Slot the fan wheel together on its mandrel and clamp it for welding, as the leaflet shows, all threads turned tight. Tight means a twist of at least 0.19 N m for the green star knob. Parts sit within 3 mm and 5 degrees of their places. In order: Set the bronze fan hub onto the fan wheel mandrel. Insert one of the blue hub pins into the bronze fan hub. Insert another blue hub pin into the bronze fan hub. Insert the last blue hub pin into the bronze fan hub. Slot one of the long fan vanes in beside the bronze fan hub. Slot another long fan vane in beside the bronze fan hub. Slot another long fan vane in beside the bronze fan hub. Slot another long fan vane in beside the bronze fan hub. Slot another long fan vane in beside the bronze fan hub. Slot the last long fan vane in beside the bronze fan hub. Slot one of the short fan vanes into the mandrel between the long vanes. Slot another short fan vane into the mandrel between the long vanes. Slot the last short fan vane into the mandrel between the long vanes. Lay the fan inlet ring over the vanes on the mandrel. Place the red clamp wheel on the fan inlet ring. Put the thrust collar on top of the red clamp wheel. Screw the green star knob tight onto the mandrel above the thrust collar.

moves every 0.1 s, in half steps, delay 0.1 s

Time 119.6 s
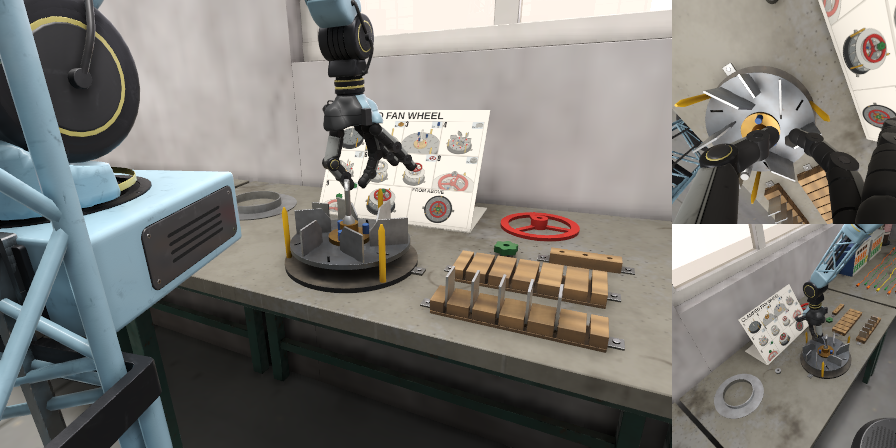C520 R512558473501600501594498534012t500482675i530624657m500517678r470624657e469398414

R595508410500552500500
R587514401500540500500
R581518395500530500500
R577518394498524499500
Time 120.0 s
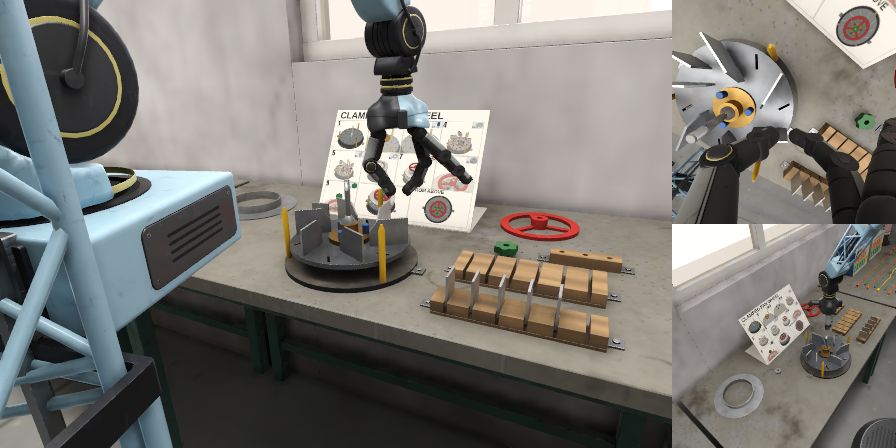C520 R531560455501600501600499499012t500482675i530624657m500517678r470624657e478399409

R573520392498522499500
R573520392500522500500
R573520392500524500500
R575520393500526500500
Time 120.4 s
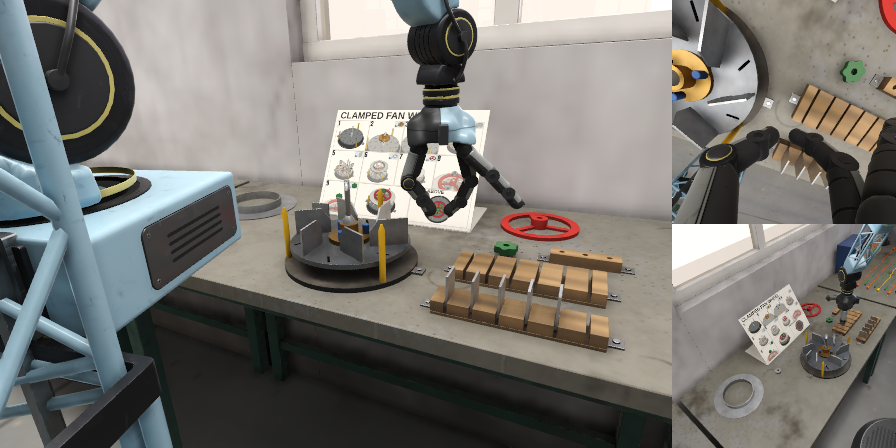C520 R546564433501600500598499483012t500482675i530624657m500517678r470624657e488400402

R574522395498528499500
R575522393498528499500
R575522393500526500500
R574522395500524500500
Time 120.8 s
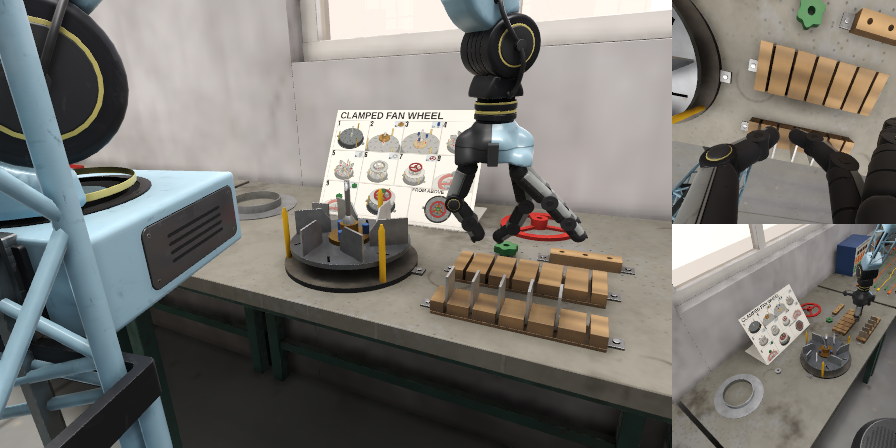C520 R561569411500600500593499464012t500482675i530624657m500517678r470624657e500404395

R567524403500520500500
R557524420500514500500
R537528445498508499500
R520534470
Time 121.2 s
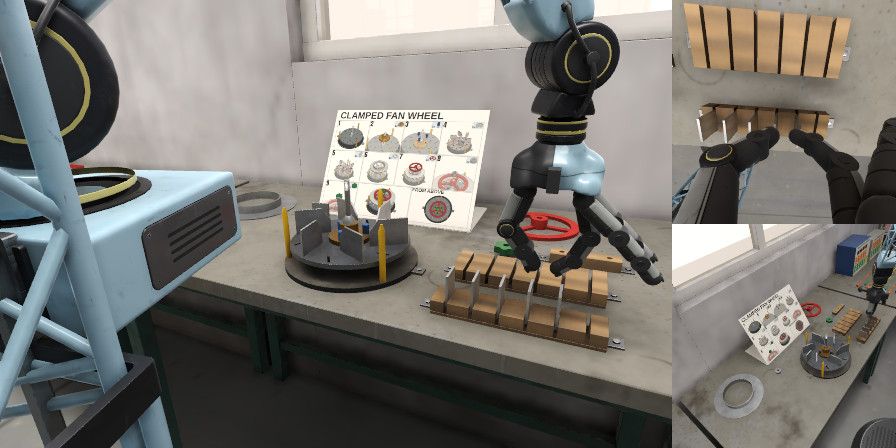C520 R574574393500600500588501452012t500482675i530624657m500517678r470624657e511409388

R507536492
R501530498
R500518500
hold
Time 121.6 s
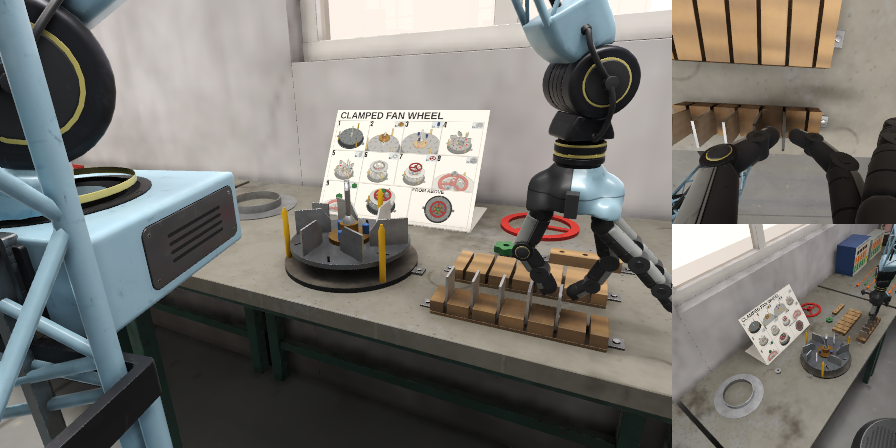C520 R576581390500600499588500452012t500482675i530624657m500517678r470624657e515413389

R499498502
hold
hold
hold
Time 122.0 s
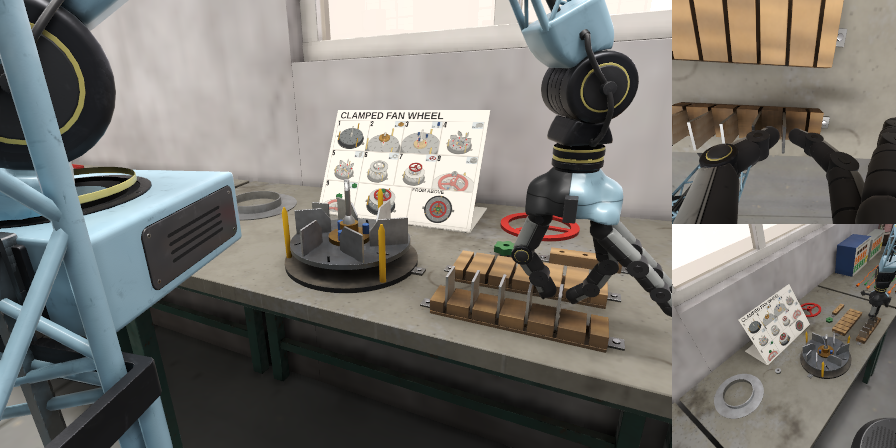C520 R576581391500600499588499452012t500482675i530624657m500517678r470624657e515413389

Rt500502500m500497500
Rt500504500m500496500
Rm500496500
Rt500504500m500496500
Rt500504500m500496500
Rt500504500m500496500
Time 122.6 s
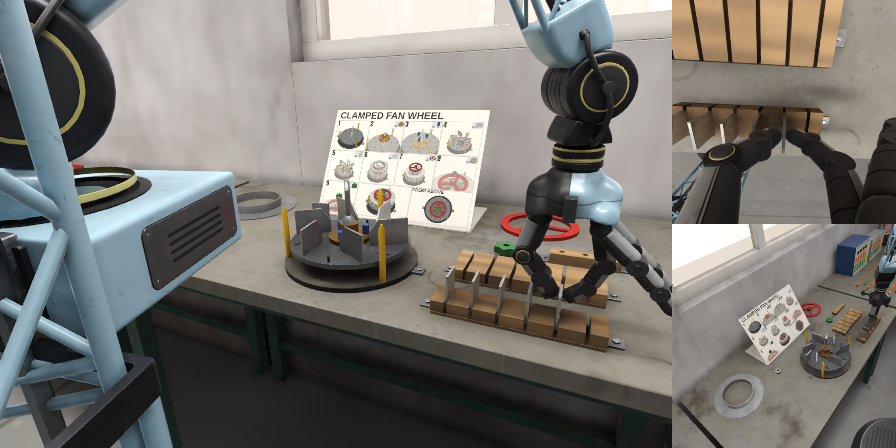C520 R576581391500600499588499452003t500486675i530624657m500512678r470624657e515413389

Rt500499500m500499500
Rt500506497i500499501m500489495r500497502
Rt500513493i500495504m500478488r500493506
Rt500520490i500491507m500470483r500493506
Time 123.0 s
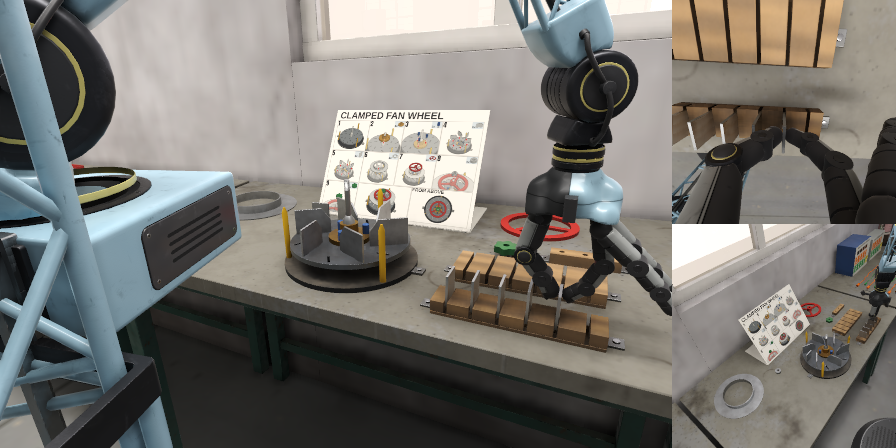C520 R576581391500600499588499452000t500487675i530624658m500510678r470623658e515413389

R500494500i500492507m500472484r500492506
R500482500i500492506r500492506
R498460503t500517492i500492506m500472485r500492506
R492436509i500492505r500492505
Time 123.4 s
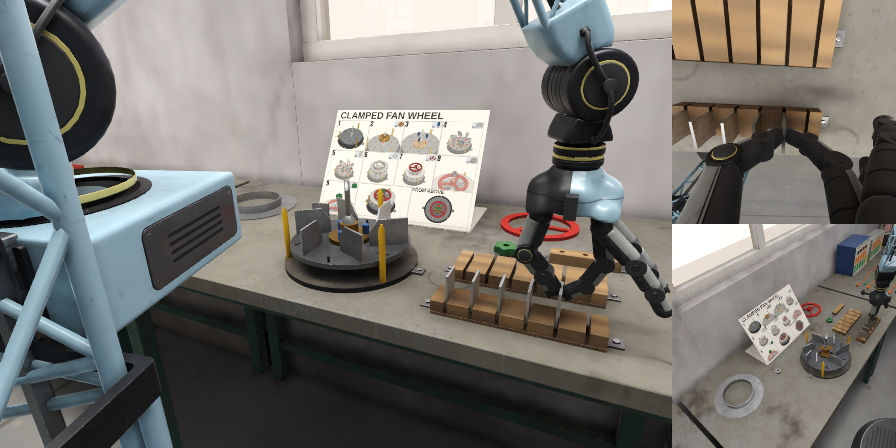C520 R576578391500600499588499452000t500488674i530614666m500509677r470614666e512410388

R484420527i500492505r500492505
R472414555i500492505r500492505
R457428584500504500500i500492505r500492505
R447454604500508500500i500493504r500492504
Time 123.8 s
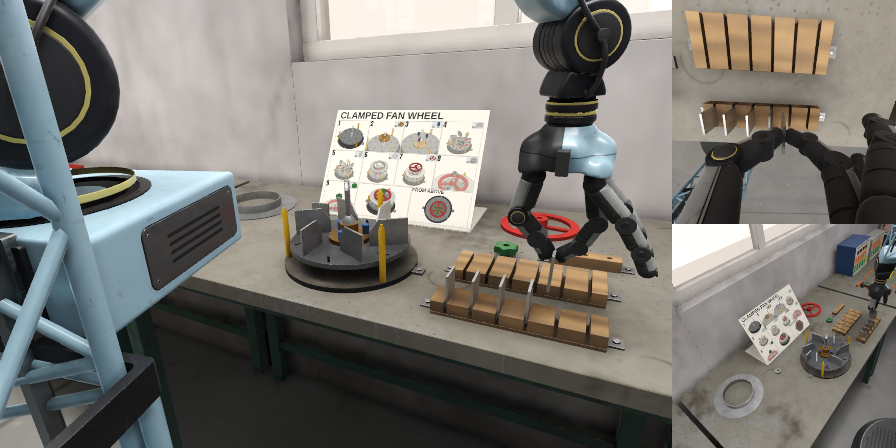C520 R572562398501600500587499451000t500488674i530605672m500509677r470605672e498401391

R440482613499514502500
R439504617499520502500e455502559
R438514619498524499500i500498501r500496502
R439518617498526499500
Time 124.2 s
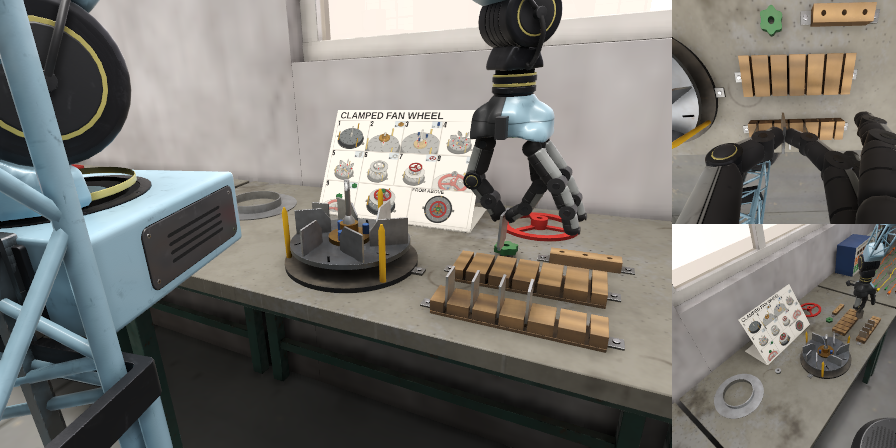C520 R560559421501600499581499442000t500488674i530599675m500509677r470597675e488401403

R439518617500528500500
R442516617500528500500
R439514615498528499500
R432514613498526499500
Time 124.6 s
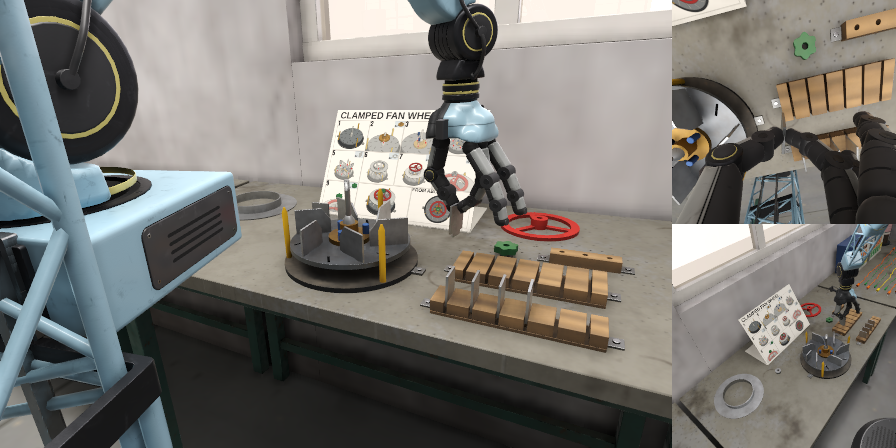C520 R548563445501600498568498427000t500488674i530598675m500509677r470594677e478405419

R426514598501524498500
R420516569501518498500
R430518540500512500500
R452518518
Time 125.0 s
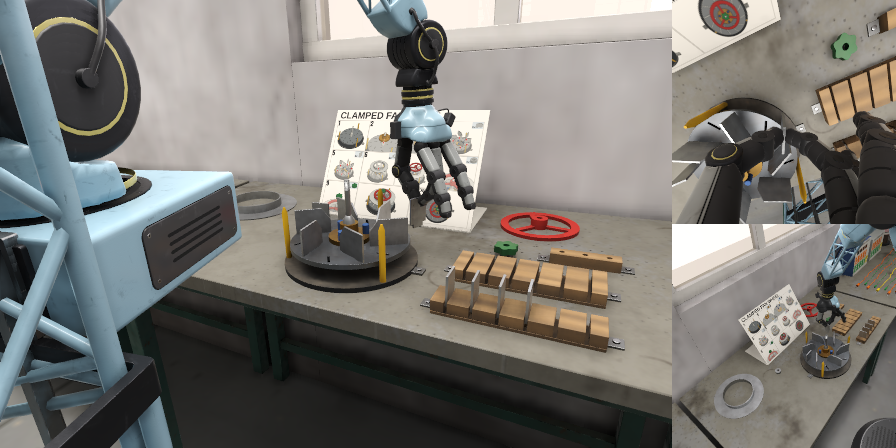C520 R532566463502600496556496417000t500488674i530598675m500509677r470594677e466408428

R479514504
R494506499
hold
hold
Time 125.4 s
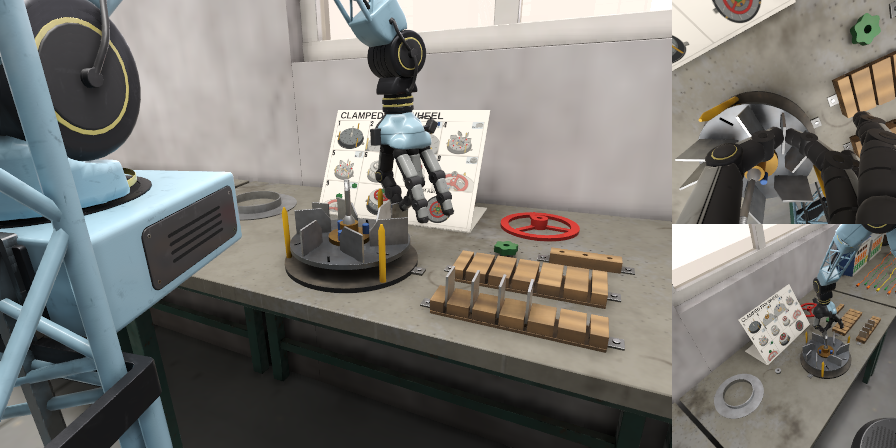C520 R528568464501600496555496416000t500488674i530598675m500509677r470594677e465408429

hold
R498502499
R496504500
R498506499
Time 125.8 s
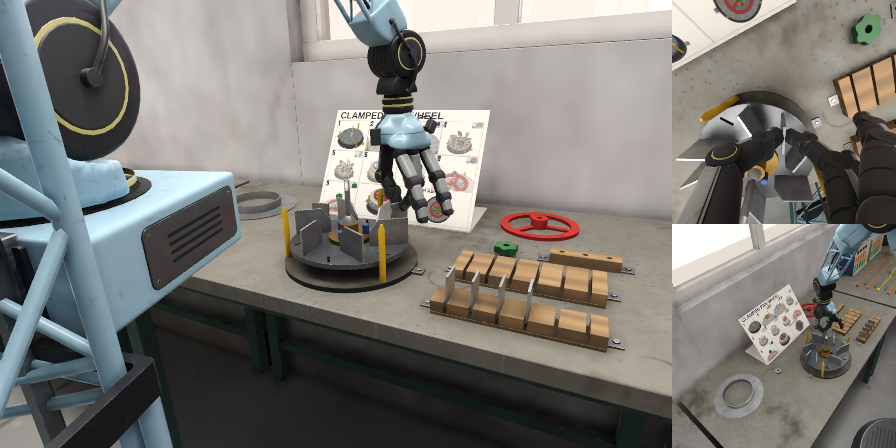C520 R528569464501600496555496417000t500488674i530598675m500509677r470594677e465409429

R500506500
R500506500
R500504500
R500506500
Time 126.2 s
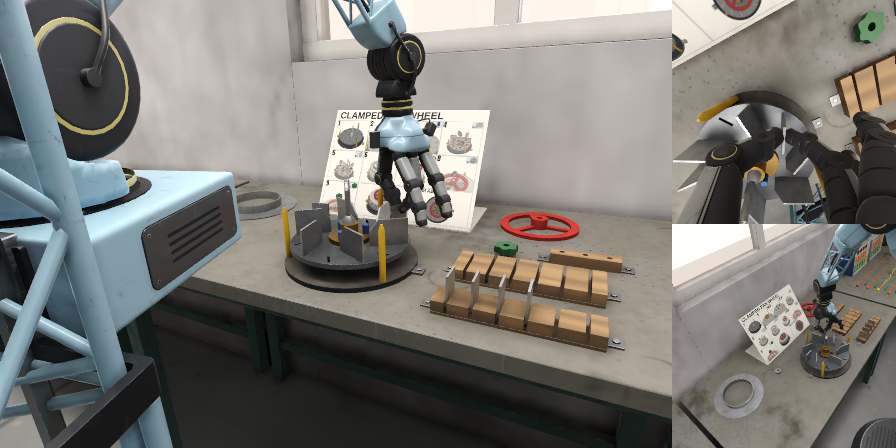C520 R527570464501600496555496417000t500488674i530598675m500509677r470594677e466409430

R500508500
R500508500
R500508500
R500506500
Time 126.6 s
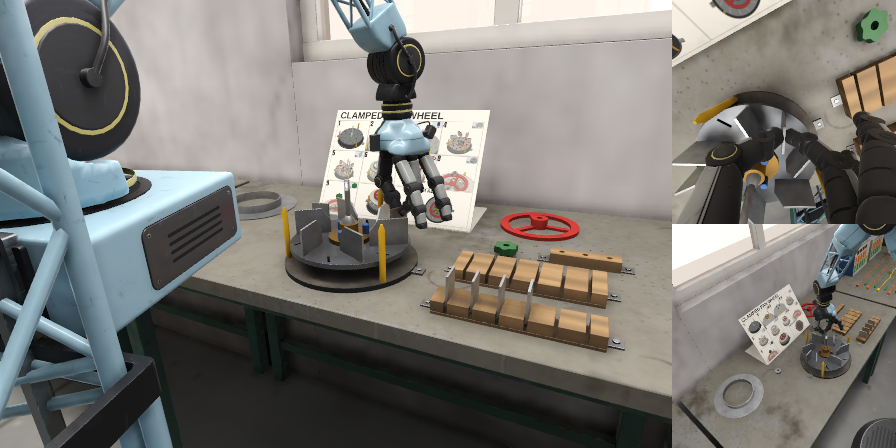C520 R528571464501600496555496417000t500488674i530598675m500509677r470594677e466410431

R500506500
hold
hold
Rt500513494m500479490
